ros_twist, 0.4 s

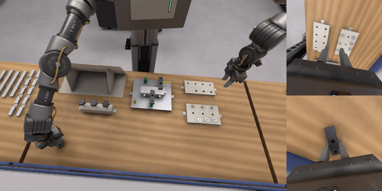R 598 -549 22, 1 0 -100, -54 84 -1, 28. L 431 358 227, 0 0 -100, 98 -18 0, 34. Base. Camera 811 -139 857, -47 8 -88, 11 99 3

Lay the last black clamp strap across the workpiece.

right_twist: {linear: {x: -0.041, y: 0.152, z: 0.051}, angular: {x: -0.01, y: 0.01, z: 0.66}}
right_gripper: {position: 0.000}
left_twist: {linear: {x: 0.000, y: 0.000, z: 0.000}, angular: {x: 0.00, y: 0.00, z: 0.00}}
left_gripper: {position: 0.034}
cmd_vel: {linear: {x: 0.000, y: 0.000}, angular: {z: 0.000}}
